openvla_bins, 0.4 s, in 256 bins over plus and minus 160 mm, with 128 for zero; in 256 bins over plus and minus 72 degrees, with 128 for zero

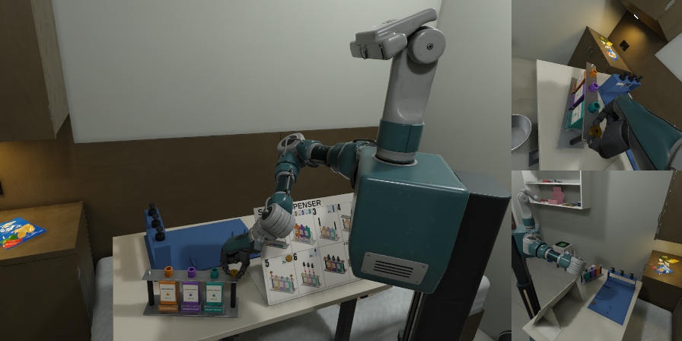R -64 293 929, -9 93 37, -93 -22 31, 9, tips 15 30 124, 16 63 125, 7 44 64, -10 41 57, -22 41 52. Base. Camera 741, 5 -93 -36

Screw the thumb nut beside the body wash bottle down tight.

127 128 127 126 170 144 0 129 132 126 129 122 126 128 129 128 128 129 127 128 128 128 128 128 128
